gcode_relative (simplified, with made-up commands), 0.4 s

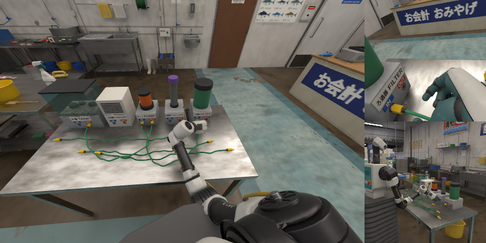R 540 -357 118, 70 -25 -67, -34 -94 0, 19, tips 15 23 124, 15 70 125, 7 44 74, -10 40 66, -21 39 59. Base. Head -24 42. Camera 83 -39 659, 66 -30 -69, -41 -91 1

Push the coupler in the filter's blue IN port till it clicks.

G91 G1 X-0.5 Y-0.4 Z0.1 A0.0 B0.0 C0.0 S18.3
M100 (base) -8.7 -18.2 -0.4
